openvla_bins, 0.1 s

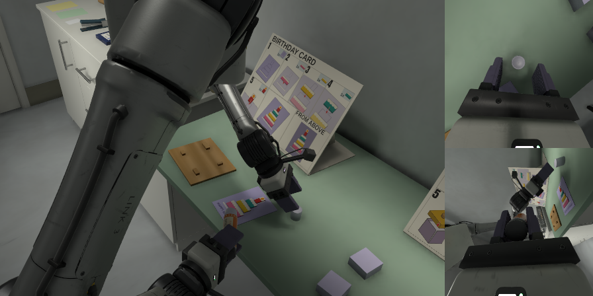R 18 181 812, 62 -48 62, -7 75 65, 28. L 179 128 1065, 56 73 39, -25 60 -76, 56. Base. Camera 825, 0 -79 -62

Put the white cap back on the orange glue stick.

124 127 126 148 132 146 0 128 128 128 128 128 128 153 128 128 128
